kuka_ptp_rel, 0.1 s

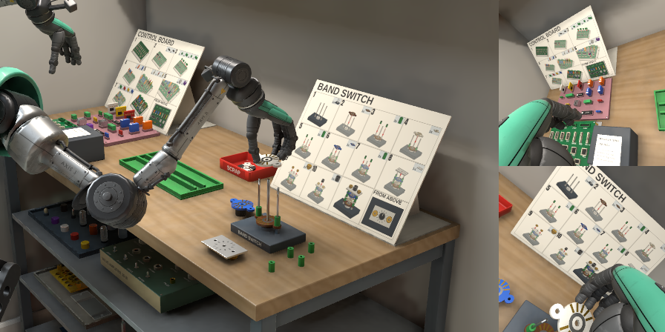R joints -14 57 79 97 56 -100 -4, 273 -693 1031, 1 0 -100, 84 -55 0, 38, tips 15 20 124, 21 73 125, 4 74 126, -13 68 122, -28 69 109. L joints 121 13 -81 90 -105 95 -105, 506 -67 1127, 0 0 -100, -100 0 0, 96, tips 15 12 123, 21 -106 124, 4 -106 125, -13 -107 122, -28 -104 102. Torso joints 210. Base. Camera -1091 -1107 1525, 89 30 -34, 32 -95 1

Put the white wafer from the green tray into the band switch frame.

R: PTP_REL {A1 0.01, A2 0.05, A3 0.01, A4 -0.17, A5 -0.01, A6 0.05, A7 -0.11}
R: GRIP(23.4)
R: SET_thumb({thumb_x -0.4, thumb_y -1.7, thumb_z 0.5})
